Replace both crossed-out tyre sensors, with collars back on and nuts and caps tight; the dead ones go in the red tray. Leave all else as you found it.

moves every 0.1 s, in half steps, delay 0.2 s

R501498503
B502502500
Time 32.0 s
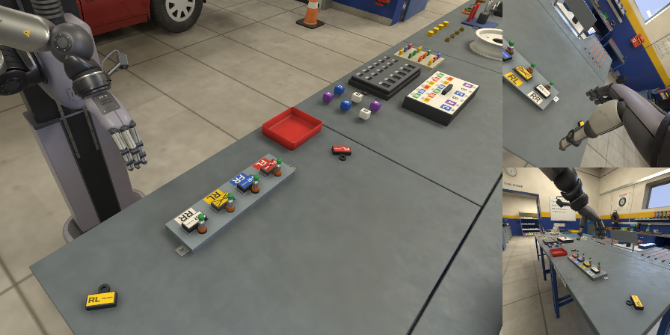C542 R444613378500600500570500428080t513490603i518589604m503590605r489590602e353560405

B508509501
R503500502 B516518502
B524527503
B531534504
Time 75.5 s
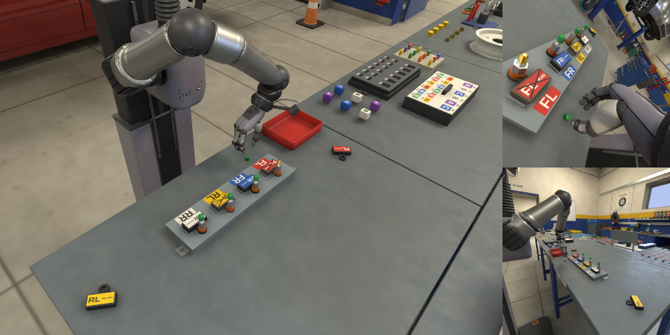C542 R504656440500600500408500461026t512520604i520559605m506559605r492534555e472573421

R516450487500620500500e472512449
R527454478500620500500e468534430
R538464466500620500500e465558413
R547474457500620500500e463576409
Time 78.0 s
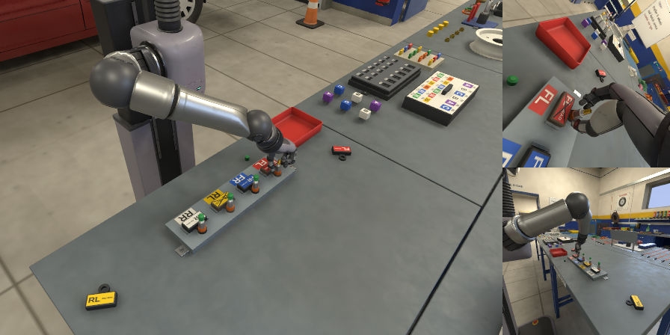C542 R525660421500600500581500559021t512522604i520556605m506556605r492534555e442585391

Ri500495500m500496500
Rt500503500i500495500m500496500
Rt500503500i500494500m500496500
Rt500499500i500494500m500496500
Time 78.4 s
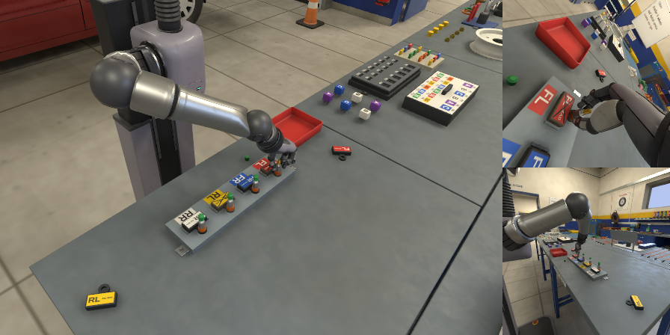C542 R525660421500600500581500559012t512526604i520550606m506551605r492534555e442585391

Ri500499499m500496500
Rm500495500
Rt501507499i499496499m499499500
Rt501512497i499493498m499498498r500500498
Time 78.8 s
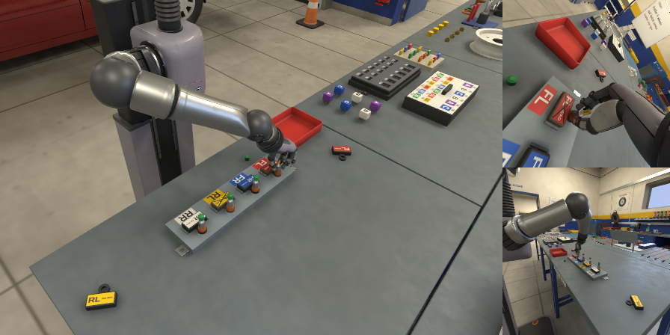C542 R525660421500600500581500559011t512524604i520548605m506548605r492534555e442585391

R499498502500494500500t501510498i499494499m499499498
R501500503500458500500t501509497i499494498m500498498r500500497
R502500501500416500500t501509498i498493498m500497499
R500500500500386500500r500500498
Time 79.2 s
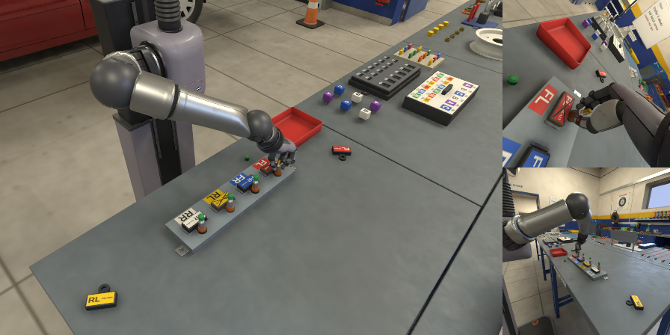C542 R525660421499600500576501565007t512527604i521547606m505548605r492534553e442587390

R500498500501376498500t500509497m500496498r500500498
R501498503501372498500t500511497i498492497m500495498r500500498
R501498503500372500500t500512496i498491496r500500498
R501498503500372500500i497490496m500494497r500500498
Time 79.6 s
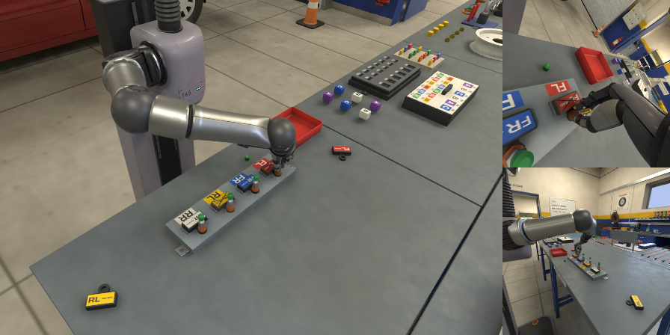C542 R525660421500600500506500600006t513528604i521547606m505548605r492534551e453600390

R501500503500372500500r500501498
R501498503500372500500t499512496i497491497r500501498
R499498502499372502500
R499498502499372502500e565488564
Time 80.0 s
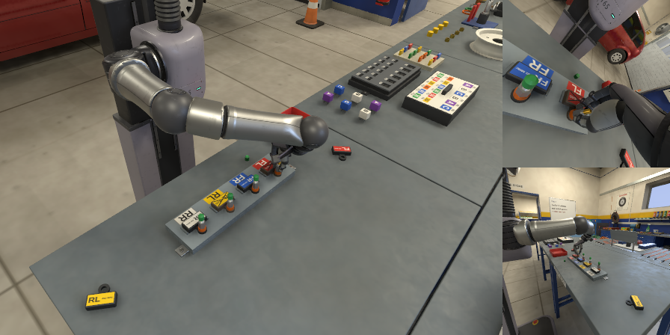C542 R525660421501600501442500582006t513528604i520547606m505548605r492535548e469604399

R501500503497372501500r500501499e551462564
R502498501497372501500e536440564
R502498501498372499500e524428557
R500500500498372499500
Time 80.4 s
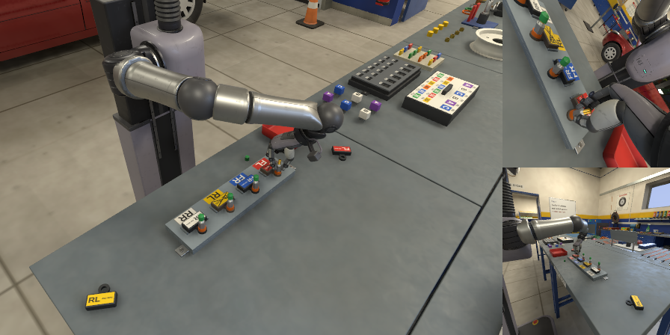C542 R525660421500600501400500509006t513528604i520547606m505548605r492536547e478599410

R498500499498372499500
R500500500498372499500e482446509
R500498500498370499500
R500498500498372499500
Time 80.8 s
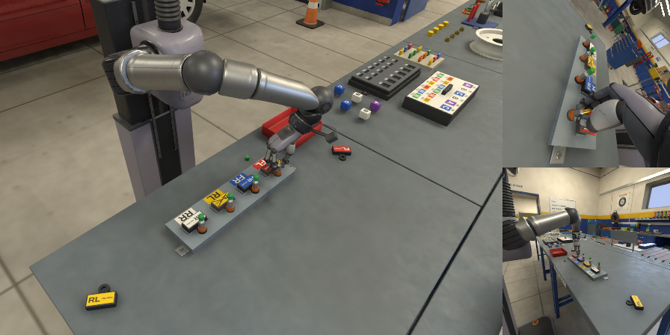C542 R525660421500600501417500445006t513528604i520547606m505548605r492536547e478589415

R500500500500372500500
R502500501500372500500
R501498503500372500500
R501498503500374500500t499512496m500495498
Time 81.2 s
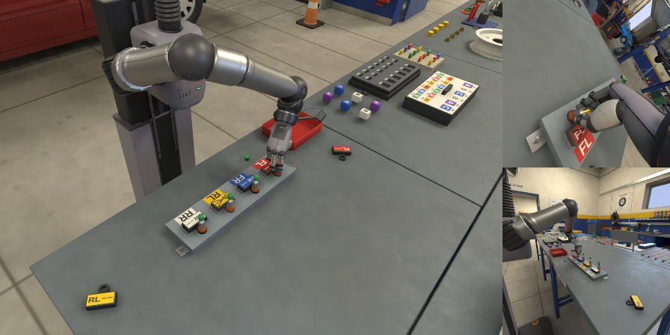C542 R525660420500600500490500401006t512528604i520547606m505548605r492536547e471581412

R501500503500374500500
R501500503500374500500
R498500503500372500500
R498500503500372500500m500493497
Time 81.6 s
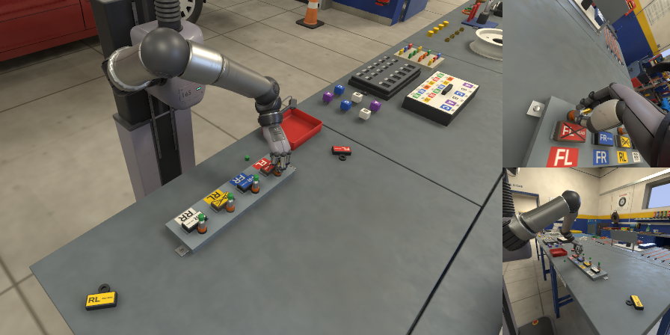C542 R525659421500600500554500416006t511529604i520546606m505548605r492536547e458577404

R499500502500380500500
R499498502501416498500
hold
R502498501500486500500
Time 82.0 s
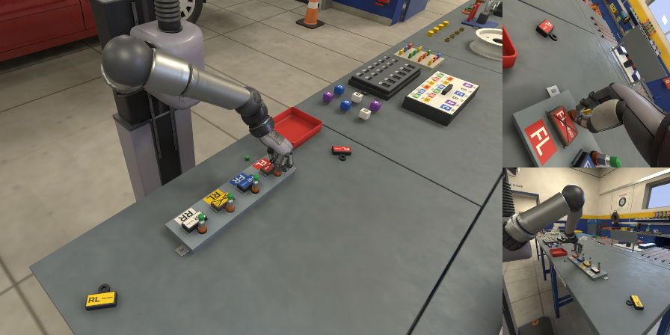C542 R525659421500600500596500473006t511529604i520546606m504548605r492536547e445578396

hold
hold
hold
R501500503500502500500t501509497i499493497m500495497
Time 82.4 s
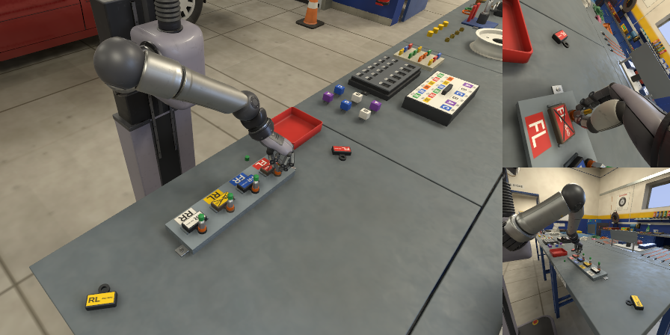C542 R525659421500600500597500476006t511529604i520546606m504548605r492536547e444578396

R501500503500506500500t500503499i500498499m500498499
R501500503500512500500t500499500i500501500m500501500
R499500502500524500500t500498500i500503500m500503500e510504500
R499500502500558500500t500497500i500504500m500504500
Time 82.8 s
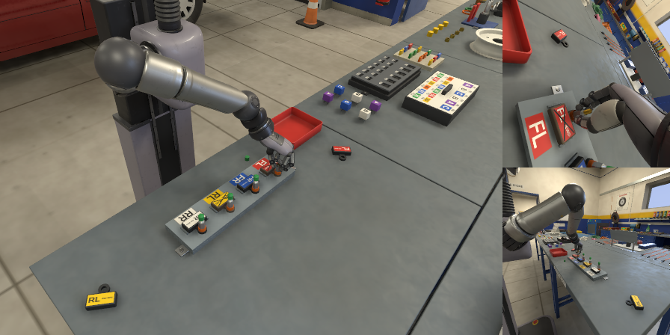C542 R525659421500600500596500472008t511527604i521547606m504549605r492536547e444578396

R500500500500596500500t500496500i500504500m500504500
R502498501497622501500t501493500i499511499m500507500r500499504
R503498502497632501500t502496500i499509499m501505500
R502498504497634501500i499506500r500500505
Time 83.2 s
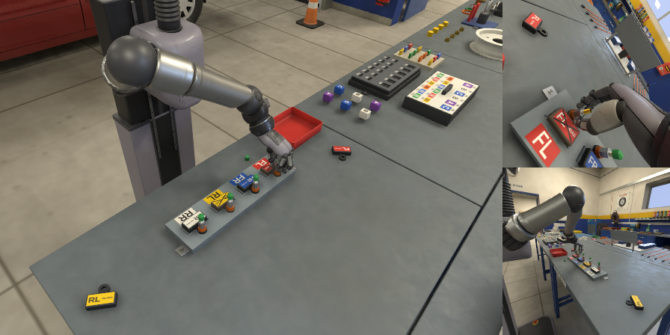C542 R525660420499600501573501432017t511523604i521552606m504554605r492536548e453577400

R501498503498636499500r500499505
R499498502498636499500
R499498502498634499500i500499500r500499503
R498498503499634502500
